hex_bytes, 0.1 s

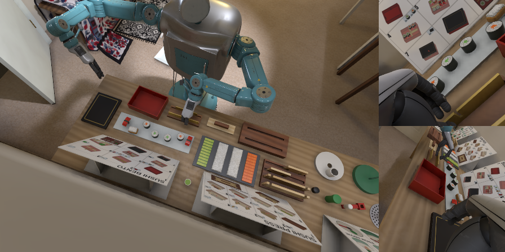R -436 833 650, 0 100 0, 73 0 -68, 96, tips 15 -12 123, 21 106 124, 4 106 125. L 45 922 426, 0 100 0, 32 0 95, 16, tips 15 -31 125, 21 -62 125, 4 -62 125. Base. Camera 969, 6 92 38, 100 -7 0

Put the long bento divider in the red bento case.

8008008008008008000008008008008008008008008008007FE7FF80B800800800D5E800800800800800800800800800800800800
